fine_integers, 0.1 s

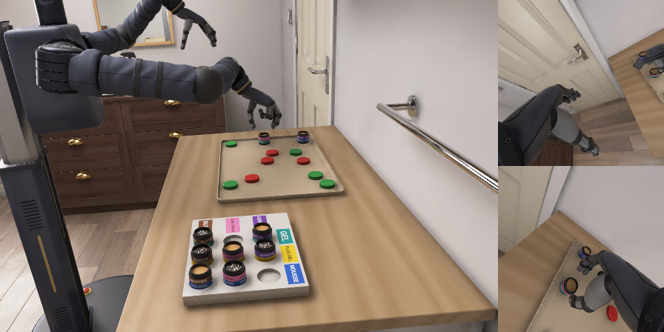R 629 -31 72, 0 0 -100, 95 -32 0, 50, tips 15 14 124, 24 79 125, 6 80 125, -10 40 66, -21 39 60. L 495 269 320, 0 0 -100, -100 0 0, 96, tips 15 12 123, 21 -106 124, 4 -106 125, -13 -107 122, -28 -104 102. Base. Camera 183 -1261 467, 28 88 -38, 95 -32 -6
62860,-3087,7238,-25459,-18356,-20,5034,1485,1395,12426,2386,7896,12521,604,7962,12541,-979,4033,6585,-2114,3919,5980,49537,26888,31973,-22210,22219,-6,9600,1508,1202,12308,2107,-10566,12423,402,-10619,12530,-1251,-10691,12154,-2810,-10437,10222,0,0,0

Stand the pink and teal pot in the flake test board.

62877,-3074,5921,-25468,-18344,-30,5000,1487,1356,12449,2384,7914,12523,602,7968,12537,-985,4040,6517,-2087,3921,5981,49531,26880,31974,-22210,22217,-5,9600,1508,1202,12308,2107,-10566,12423,402,-10619,12530,-1251,-10691,12154,-2811,-10437,10222,0,-3,0
